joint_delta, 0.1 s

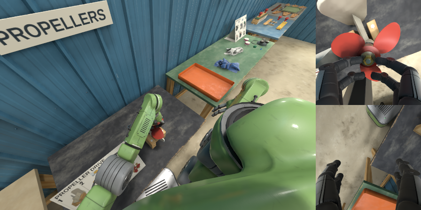R joints 66 -18 80 56 105 165 -8, 247 -565 337, 0 0 -100, 67 74 0, 126, tips 18 -74 147, 18 74 147, -18 74 147, -18 -74 147. L joints -46 -7 78 32 133 129 -96, 395 -134 277, 0 0 -100, -10 -100 0, 25, tips 19 21 131, 18 -20 132, -18 -14 128, -18 13 128. Torso joints 816. Base. Camera 99 -32 933, 54 -24 -81, -40 -92 0

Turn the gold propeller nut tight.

L494528448537484525734498t500499499i500501499m500495502r500506502 B500500500
